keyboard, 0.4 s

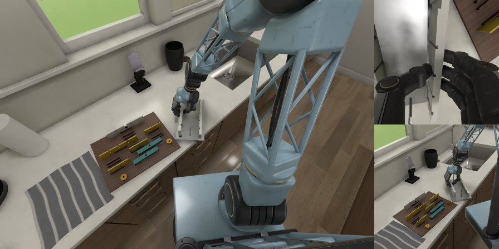R -29 678 548, -24 97 3, -97 -24 6, 8, tips 0 -18 175, 30 14 177, 0 13 177, -30 13 178. Camera 1676, 0 83 56, 100 0 0

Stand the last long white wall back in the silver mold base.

> f9 x8
